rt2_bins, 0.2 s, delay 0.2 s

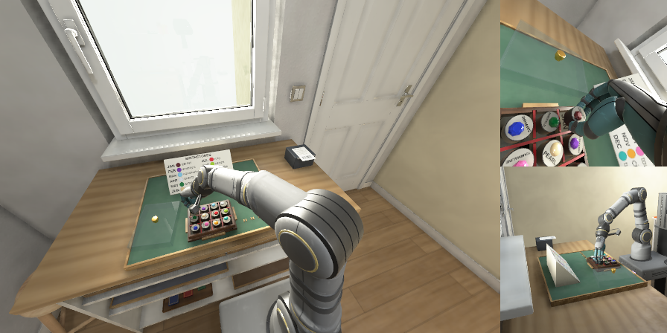R 448 227 72, 2 2 -100, 70 71 2, 21, tips 13 22 104, 18 57 105, 3 54 105. Base. Camera 22 135 569, 75 -22 -63, -28 -96 0

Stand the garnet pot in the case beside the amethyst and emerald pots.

0 127 127 124 128 128 128 236 128 128 128 128 128 128 128 128 128 128 128 128
